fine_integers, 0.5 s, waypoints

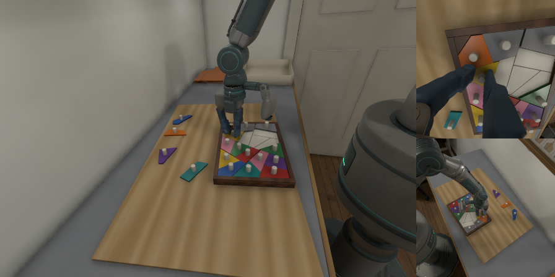R 498 126 45, -3 0 -100, -99 -11 3, 22. Base. Camera 222 606 428, 52 -62 -59, -80 -59 -8
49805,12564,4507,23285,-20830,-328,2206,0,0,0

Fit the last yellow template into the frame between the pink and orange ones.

49784,12584,6568,23293,-20837,-315,1947,18,-17,-1
